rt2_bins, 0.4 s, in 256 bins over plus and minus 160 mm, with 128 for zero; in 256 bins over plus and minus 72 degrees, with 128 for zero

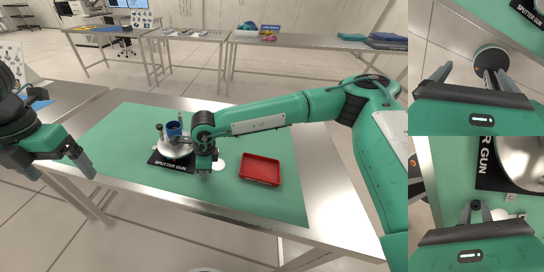R 470 -10 18, -1 1 -100, 100 -1 -1, 23. L 346 299 207, 0 0 -100, 0 -100 0, 110. Camera 137 -1 501, 74 -2 -68, -3 -100 0

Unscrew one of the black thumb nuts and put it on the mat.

0 128 128 128 128 128 128 176 128 128 128 128 128 128 0
